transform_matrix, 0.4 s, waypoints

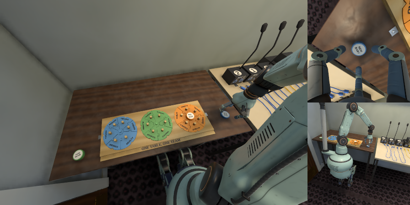R 254 -298 839, 1 0 -100, 95 30 0, 73, tips 0 -44 147, 38 22 147, -38 22 147. Base. Head -12 56. Camera 59 195 1358, 55 -12 -83, -21 -98 0
matrix: -0.297 0.955 0.006 0.254 0.955 0.297 -0.004 -0.298 -0.006 0.004 -1.000 0.839; gripper: 0.073; thumb: 0.000 -0.044 0.147; index: 0.038 0.022 0.147; middle: -0.038 0.022 0.147
base: 0.000 0.000 0.000
head: -0.210 0.977

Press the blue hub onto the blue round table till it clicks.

matrix: -0.297 0.955 0.005 0.254 0.955 0.297 -0.004 -0.297 -0.005 0.004 -1.000 0.815; gripper: 0.055; thumb: 0.000 -0.035 0.147; index: 0.030 0.017 0.147; middle: -0.031 0.018 0.147
